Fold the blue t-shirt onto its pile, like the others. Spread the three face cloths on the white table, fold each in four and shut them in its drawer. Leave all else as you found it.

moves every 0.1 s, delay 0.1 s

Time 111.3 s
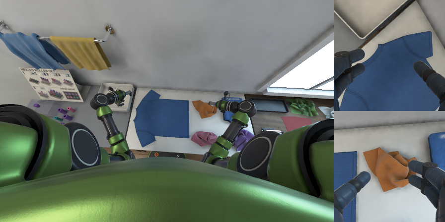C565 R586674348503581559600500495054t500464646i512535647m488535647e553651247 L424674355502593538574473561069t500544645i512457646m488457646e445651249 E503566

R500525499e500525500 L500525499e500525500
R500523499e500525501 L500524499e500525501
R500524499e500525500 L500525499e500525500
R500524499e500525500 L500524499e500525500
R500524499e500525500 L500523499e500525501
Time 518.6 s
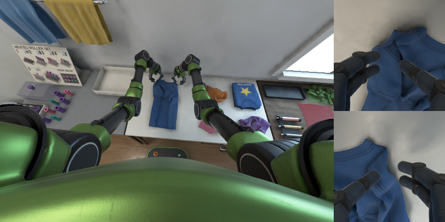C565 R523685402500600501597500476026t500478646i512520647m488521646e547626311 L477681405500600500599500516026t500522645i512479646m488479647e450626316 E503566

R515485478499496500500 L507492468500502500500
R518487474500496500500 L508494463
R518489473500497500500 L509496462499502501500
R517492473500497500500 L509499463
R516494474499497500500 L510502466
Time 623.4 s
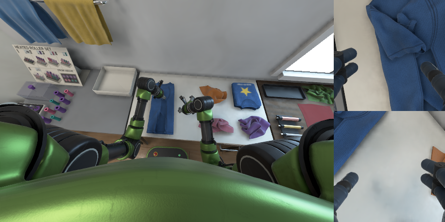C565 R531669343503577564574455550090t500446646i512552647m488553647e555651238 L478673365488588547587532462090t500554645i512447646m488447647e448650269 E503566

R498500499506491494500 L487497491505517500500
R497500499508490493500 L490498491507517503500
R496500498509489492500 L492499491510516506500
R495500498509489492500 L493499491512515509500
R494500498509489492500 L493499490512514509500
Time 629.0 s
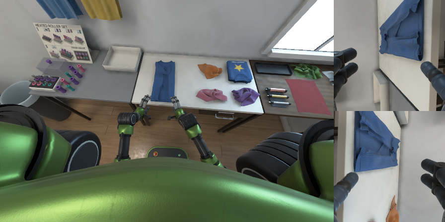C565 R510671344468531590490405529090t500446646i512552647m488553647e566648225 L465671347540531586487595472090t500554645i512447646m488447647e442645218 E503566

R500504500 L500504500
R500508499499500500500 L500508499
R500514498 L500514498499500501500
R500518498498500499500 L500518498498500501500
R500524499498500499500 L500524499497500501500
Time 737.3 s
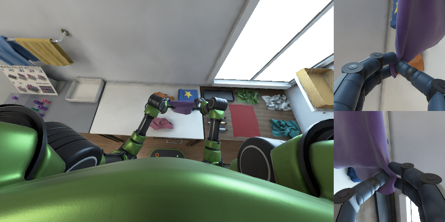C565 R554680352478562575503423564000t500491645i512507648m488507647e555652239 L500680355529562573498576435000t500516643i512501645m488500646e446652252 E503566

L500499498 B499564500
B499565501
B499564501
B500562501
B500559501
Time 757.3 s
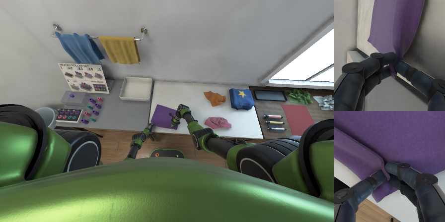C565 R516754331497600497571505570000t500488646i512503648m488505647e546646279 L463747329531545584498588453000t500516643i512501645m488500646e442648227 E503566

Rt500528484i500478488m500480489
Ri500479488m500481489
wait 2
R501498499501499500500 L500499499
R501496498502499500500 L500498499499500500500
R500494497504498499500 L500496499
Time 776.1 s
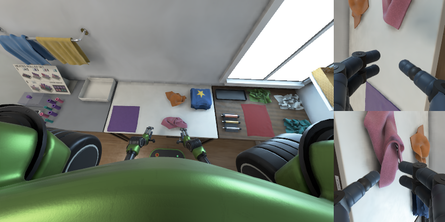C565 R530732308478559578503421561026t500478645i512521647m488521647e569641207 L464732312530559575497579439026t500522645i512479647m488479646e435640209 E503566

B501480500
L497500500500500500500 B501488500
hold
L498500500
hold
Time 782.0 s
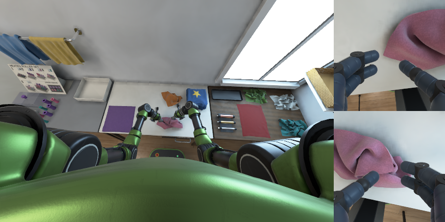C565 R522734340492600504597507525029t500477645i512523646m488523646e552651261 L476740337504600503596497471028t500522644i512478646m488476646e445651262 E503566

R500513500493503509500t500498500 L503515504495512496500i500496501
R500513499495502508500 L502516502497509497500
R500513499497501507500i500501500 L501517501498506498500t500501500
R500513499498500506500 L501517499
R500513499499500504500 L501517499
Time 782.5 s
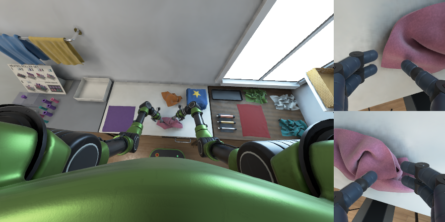C565 R522740339478597496595522520033t500474646i512524646m488524646e553649269 L477748338509599496589490456033t500526646i512475647m488475647e446649275 E503566

R500511499499500503500 L500514498
R499508499500500502500 L500510499
R499503499500500502500
L500502499
hold
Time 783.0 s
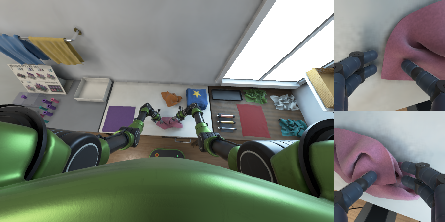C565 R521745339473596494594528520033t500474646i512525646m488524646e553648274 L477754338510599495589489456033t500526646i512475647m488475647e447647281 E503566

hold
hold
Rt500505500i500496500m500496500 Lt500495500i500505500m500505500
hold
R499498499t500505500i500496500m500496500 Lt500495500i500505500m500505500
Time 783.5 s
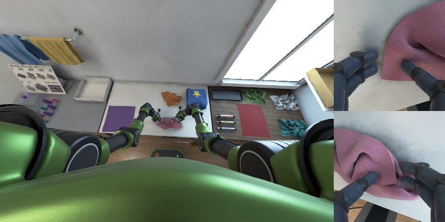C565 R521745339473596494594528519030t500476646i512523646m488523646e554648274 L477754338509599495589490456029t500524646i512477647m488477647e447647281 E503566

Rt500505500i500496500m500495500 Lt500494500i500505500m500505500
Rt500505500i500496500 Lt500494500i500505500m500505500
Rt500505500i500496500m500495500 Lt500494500i500505500m500505500
Rt500505500i500496500m500495500 Lt500494500i500505500m500505500
Rt500505500i500496500m500495500 Lt500494500i500505500m500505500
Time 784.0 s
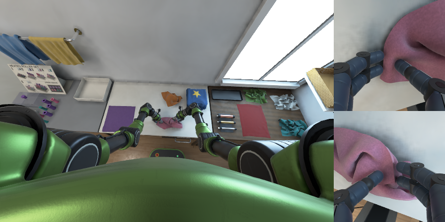C565 R521745339473596494594528519016t500484646i512517646m488516646e553648274 L477754338509599495589489456013t500515646i512485647m488485647e447647281 E503566

Rt500505500i500496500m500495500 Lt500494500i500505500m500505500
Rt500506500i500496500m500495500 Lt500494500i500505500m500505500
Rt500506500i500496500m500495500 Lt500494500i500506500m500505500
Rt500506500i500496500m500495500 Lt500494500i500506500m500506500
Rt500506500i500496501m500495500 L500500499t500498499i500507499m500506499
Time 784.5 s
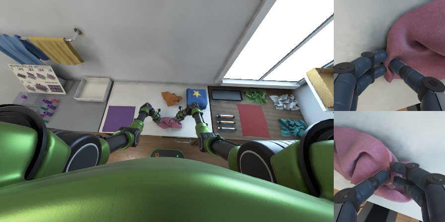C565 R521745339473596494594528519002t500492646i512512646m488510647e553648274 L477754338510599495589489456002t500509647i512489648m488490647e447647281 E503566

Rt500506499i500496500m500494499 Li500509499m500508499
Rt500506499i500495500m500493499 Li500509498m500508498
Rt500503499i500494500m500495499 Li500506499m500508499
Ri500494500m500497499 Lt500487494i500510495m500509495
Ri500493499 Lt500477489i500517491m500516491
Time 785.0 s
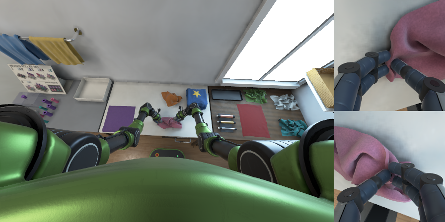C565 R521745339473596494594528519000t500493647i512507648m488509648e554648274 L477754339510599495589489456000t500511647i512493648m488494648e447647281 E503566

Rt500509496i500495497m500492497 Lt500471483i500523487m500521487
Rt500518491i500489494m500484493 Li500522488m500522488
Rt500519489i500489493m500483492 Lt500472484
Rt500508494i500498497m500492495
Rt500492498i500510500m500505498
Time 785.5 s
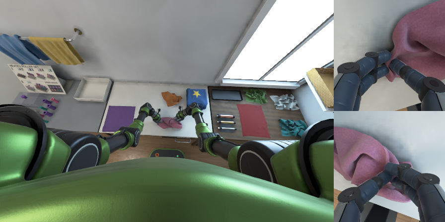C565 R521745339473596494594528519000t500496646i512502645m488507648e553648274 L477754339510599495589489456000t500509646i512494648m488494647e447647281 E503566

Rt500484500i500515501m500512499
Rt500482501i500515502m500513500
hold
Rt500496501m500504501
Rm500501500
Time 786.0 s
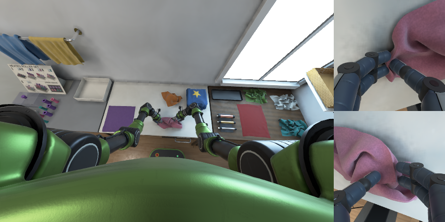C565 R521745339473596494594528519023t500478645i512518647m488520646e553648274 L477754339510599495589489456000t500509646i512494648m488494647e447647281 E503566

Rt500501500
Ri500501500m500499500
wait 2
R498500499
R497500499
R495500499
R495500499
R495501498
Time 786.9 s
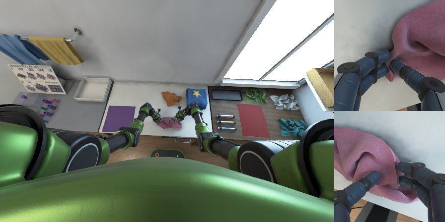C565 R520745339473596494594528520023t500479645i512520647m488520647e553648274 L477754339510599495589489456000t500509646i512494648m488494647e447647281 E503566

R496501499
R497500499
hold
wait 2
Rt500505500i500495500m500495500
hold
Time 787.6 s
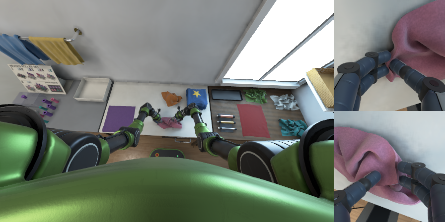C565 R519745339473596494594528519023t500479645i512520647m488520647e553648274 L477754339510599495589489456000t500509646i512494648m488494647e447647281 E503566

Rt500505500i500495500m500495500
Rt500505500i500495500m500495500
Rt500505500i500495500m500495500
Rt500505500i500495500m500495500
Rt500505500i500494500m500494500
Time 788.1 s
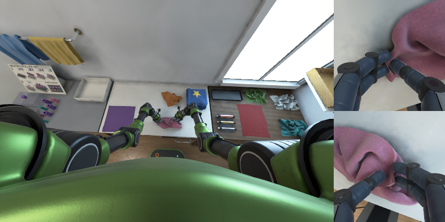C565 R519745339473596494594528519009t500487645i512513647m488513647e553648274 L477754339510599495589489456000t500509646i512494648m488494647e447647281 E503566

Rt500505500i500494500m500494500
Rt500505500i500494500m500494500
Rt500505500i500494500m500494500
Rt500506499i500493499m500493499
Rt500506497i500494497m500494497
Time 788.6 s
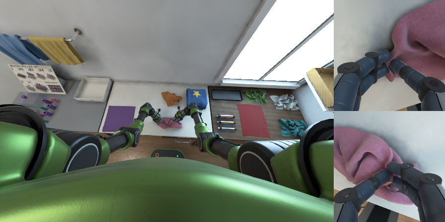C565 R519745339473596494594528519000t500492646i512506648m488507648e553648274 L477754339510599495589489456000t500509646i512494648m488494647e447647281 E503566

Rt500517491i500487493m500486493
Rt500525485i500480489m500479489
Rt500527484i500479489m500477488
hold
Ri500484491
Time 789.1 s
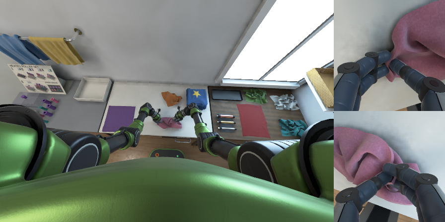C565 R519745339473596494594528519000t500496644i512499645m488505647e553648274 L477754339510599495589489456000t500509646i512494648m488494647e447647281 E503566

Rt500523486
Rm500478488
hold
Rt500519488i500488493m500482490
Rt500503496i500503498m500497496
Rt500484500i500520501m500516499
Rt500477502i500525502m500521500
Rt500475502m500522500
Rt500487501i500512501m500512500
Rt500496500m500504500
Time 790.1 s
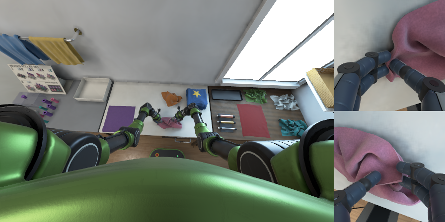C565 R519745339473596494594528519029t500476645i512521647m488523646e553648274 L477754339510599495589489456000t500509646i512494648m488494647e447647281 E503566

Rt500501500
hold
Rm500499500
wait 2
R500500499502500500500
R501499500504500500500
R501499500506500499500
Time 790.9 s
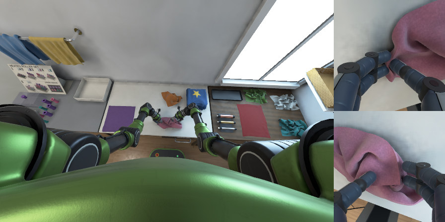C565 R519745339473596495594528520036t500472645i512526647m488526646e553648274 L477754338510599495589489456000t500509646i512494648m488494647e447647281 E503566

R502499500507500499500
R502500501507500500500
R501500500506500500500
R501500500504500500500
hold
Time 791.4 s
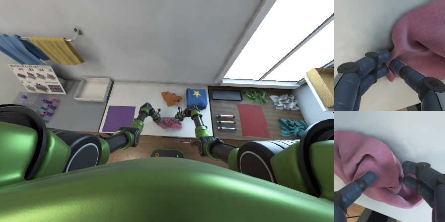C565 R519745340473596504594525522036t500473645i512526647m488526646e553649269 L477754339510599495589489456000t500509646i512494648m488494647e447647281 E503566

hold
hold
Rt500505500i500495500m500495500
hold
Rt500505500i500495500
Rt500505500i500494500m500496500
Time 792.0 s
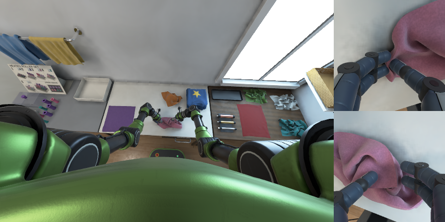C565 R520745340473596506594525523030t500476645i512523647m488523646e553649268 L477754339510599495589489456000t500509646i512494648m488494647e447647281 E503566

Rt500505500i500495500m500496500
Rt500505500i500494500m500496500
Rt500505500i500494500m500496500
Rt500504500i500494500m500496500
Rt500505500i500494500m500496500
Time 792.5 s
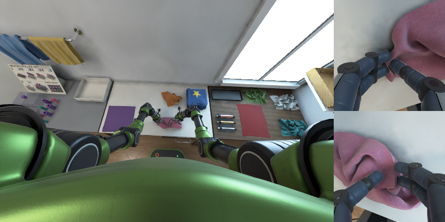C565 R520745340473596506594525523016t500483645i512515647m488518646e553649268 L477754339510599495589489456000t500509646i512494648m488494647e447647281 E503566

Rt500505500i500494500m500495500
Rt500505500i500494499m500495500
Rt500505500i500494499m500495500
Rt500505500i500495500m500495500
Rt500505500i500495500m500495500
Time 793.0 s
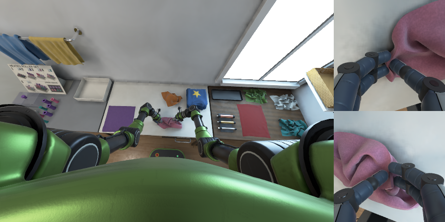C565 R520745340473596506594525523001t500490645i512506646m488511647e553649268 L477754339510599495589489456000t500509646i512494648m488494647e447647281 E503566

Rt500505500i500495500m500495500
Rt500506500m500494500
Rm500493499
Rm500492499
Rt500509496i500494498m500492497
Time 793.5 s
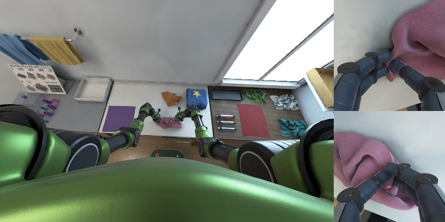C565 R520745340473596506594525523000t500494648i512503648m488508649e553649268 L477754339510599495589489456000t500509646i512494648m488494647e447647281 E503566

Rt500519490i500486493m500484492
Rt500527483i500480489m500478488
Rt500528482i500479488m500476487
Ri500481489
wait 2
R500497499501500499500 L500498499501501501500
R501496499501499499500 L499495499502501501500
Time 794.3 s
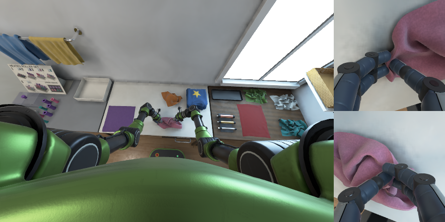C565 R520745340473596506594525523000t500496646i512499646m488506648e553649268 L477754339509599495589489456000t500509646i512494648m488494647e447647281 E503566

R503493498502497498500 L499490499503502502500
R505490499503496497500 L499486500504503502500
R506489498503496496500 L499483499505505503500
R505488498503495496500 L498482499506505503500
R505488498503495496500 L498482500506505503500
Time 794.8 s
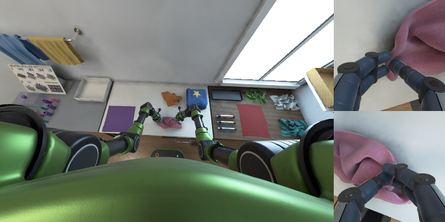C565 R521742340477597508594520528000t500496646i512499646m488506648e553650264 L477749339506600501587495451000t500509646i512494648m488494647e447649275 E503566

R505488499503495497500 L498482500505504502500
R506489499503495497500 L498482500505505502500
R506489499503495496500 L498482500505505503500
R506488499504495496500 L499482500506505503500
R505489498503496497500 L499483500505504503500
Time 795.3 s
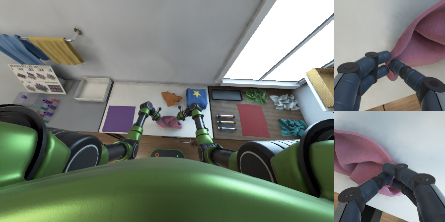C565 R524737340482598511592513536000t500496646i512499646m488506648e553651261 L476741339502600509583503444000t500509646i512494648m488494647e446651266 E503566

R504491498503497497500 L499486499504503502500
R503494498502497498500 L499490499503502501500
R501496499
hold
R500499500
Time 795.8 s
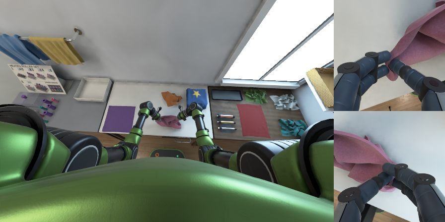C565 R526734340484598514591509541000t500496646i512499646m488506648e553651258 L475736340501599514581508442000t500509646i512494648m488494647e445651262 E503566

hold
hold
R500498499501499499500 L500497499501502500500
R501496499502497499500 L500495499502503500500
R501493498504495498500 L500493499503505500500
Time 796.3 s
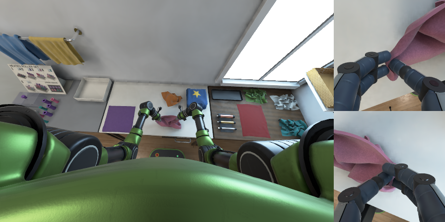C565 R526733340485598514591508542000t500496646i512499646m488506648e553651258 L475736340501599514580508441000t500509646i512494648m488494647e445651261 E503566

R502492498505494498500 L500492500504506500500
R502490498507492497500 L500489500505507500500
R503488499508490497500 L500487500507509500500
R504485500510488496500t500526484 L500485500508511500500
R506484500511486496500 L500483501509512500500
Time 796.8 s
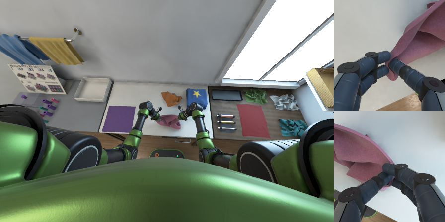C565 R527729340486597522585500553000t500497646i512499646m488506648e553652254 L476731340503598522573513433000t500509646i512494648m488494647e445652258 E503566

R507482499512485495500 L501481502509513500500
R507481501513484495500 L501480502509514500500
R508480501513484494500 L501479503510514500500
R508480502513484494500 L501479503510514500500
R509480501513484494500 L502479503510514499500
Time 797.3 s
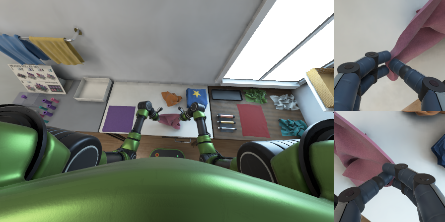C565 R530721341486592538569482570000t500497646i512499646m488506648e554652248 L476722342509593535558524422000t500509646i512494648m488494647e444652253 E503566

R509480501513484494500 L502478504511514500500
R510480502512485494500 L503478504511514501500
R511480503512487494500 L504478504512513503500
R512479505512488494500 L506478505513513504500
R513479505512488494500 L508478506513513504500
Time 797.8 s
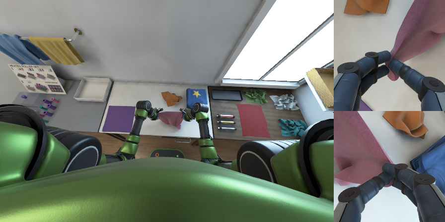C565 R534711343484584552549461578000t500497645i512499646m488506648e554652242 L478712344517586548539539417000t500508646i512494648m488494647e443652249 E503566

R514479506512488493500 L510478507513513504500
R514479507512488493500 L511478508512513504500
R515478507512488493500 L513478508513513504500
R516479508512488494500 L513478509513513504500
R517479508512489494500 L514478509513512504500
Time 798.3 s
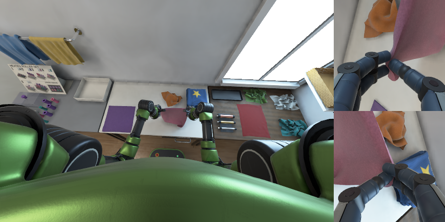C565 R541702346480575563529443577000t500497645i512499646m488506648e553652239 L483702348523576560519557420000t500508646i512494648m488494647e442652247 E503566

R517480509511490494500 L514479509512512504500
R517480509509492494500 L514479510509509503500
R517480510507495495500 L515479511507505502500
R519480511506496496500 L516479512506503502500
R519481511506497496500 L517480511505502502500
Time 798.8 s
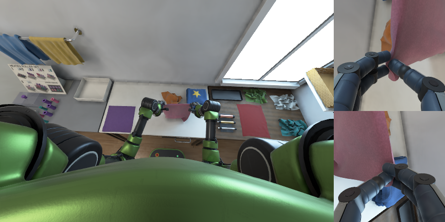C565 R548692351477567571514430570000t500497645i512499646m488506648e553651239 L490693354529568568505569428000t500508645i512494648m488494647e442652248 E503566

R520481511506497496500 L517481511505502503500
R519482511506498496500 L517482511504502503500
R518484510505498496500 L516484510504502502500
R516486509504498496500 L515486509503502501500
R514488508504499497500 L512488508503501501500
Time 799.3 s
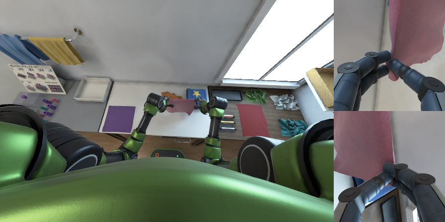C565 R557685357477562575506424565000t500497645i512499646m488506648e553652243 L498685359529564571499574433000t500508645i512494648m488494647e444652254 E503566

R511490507503499498500 L510490507503501501500
R509493505502499498500 L507493504
R506494503 L505494503501500501500
R504496501501500499500
hold
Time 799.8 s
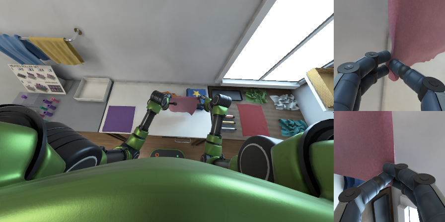C565 R561681360477560577503422562000t500497645i512499646m488506648e553652246 L503681362529562573497577436000t500508645i512493648m488494647e446652258 E503566

L499500499500500500500
hold
hold
hold
hold
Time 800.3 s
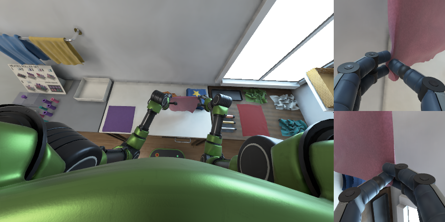C565 R561681360477560577502421562000t500497645i512499646m488506648e553652246 L503680362529562573497577436000t500508645i512493648m488494647e447652259 E503566

hold
hold
hold
hold
hold
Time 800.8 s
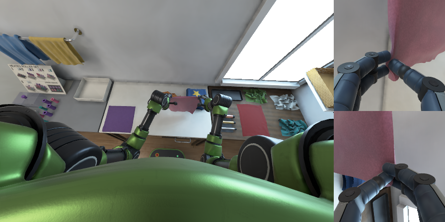C565 R561681360477560577502421562000t500497645i512499646m488506648e553652246 L503680362529562573497577436000t500508645i512493648m488494647e447652259 E503566

hold
hold
hold
hold
R500500502 L498500501
